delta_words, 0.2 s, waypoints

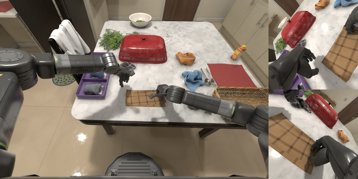R 158 625 403, 0 100 3, -9 -3 100, 20, tips 15 29 124, 21 64 125, 4 64 126, -13 65 122, -28 67 109. L -62 557 464, -5 99 -13, -42 -14 -90, 34, tips 15 -22 124, 21 -72 126, 4 -72 125, -13 -72 121, -28 -73 110. Base. Head 0 52. Camera 641, 0 80 60, 100 0 0

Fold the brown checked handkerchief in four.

R left 2 near 3 cw 1 close 1t500500500i500500500m500499500r500499500l500499500 L right 1 tipaway 0 close 1t500500500i500500500m500500500r500500500l500500500 B501500500 E499499
